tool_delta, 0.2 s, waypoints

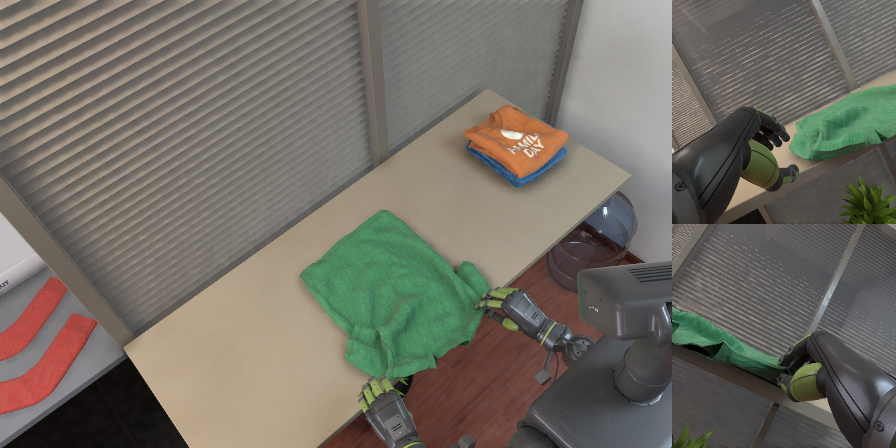R 191 1270 695, -68 55 48, -35 -82 44, 0, tips 16 47 121, 22 57 126, 3 55 124, -13 51 121, -27 52 109. L -37 1236 493, -19 69 70, 41 70 -58, 36, tips 14 -22 124, 21 -73 125, 4 -73 125, -13 -73 122, -28 -75 109. Base. Camera 1290, -9 79 60, 99 12 0

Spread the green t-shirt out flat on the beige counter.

R500500500t503518491i498483493m501495498r500501500l500500500 L482492493484504504501t500500500i500500500m500500500r500500500l500500500 B500500500
